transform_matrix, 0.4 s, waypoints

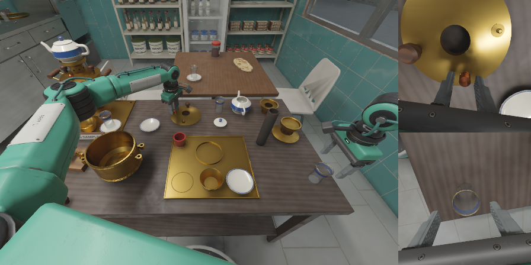R 520 -316 844, 1 -1 -100, 97 25 1, 80. L 741 323 757, 1 1 -100, -97 26 -1, 32. Base. Head 15 46. Camera 133 21 1278, 67 18 -72, 26 -96 0
right matrix: -0.250 0.968 0.012 0.520 0.968 0.250 -0.007 -0.316 -0.009 0.010 -1.000 0.844; gripper: 0.080
left matrix: -0.260 -0.966 0.008 0.741 -0.966 0.260 0.007 0.323 -0.009 -0.006 -1.000 0.757; gripper: 0.032
base: 0.000 0.000 0.000
head: 0.266 0.800

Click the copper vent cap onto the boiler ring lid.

left matrix: -0.260 -0.966 -0.001 0.741 -0.966 0.260 0.005 0.323 -0.005 0.002 -1.000 0.774
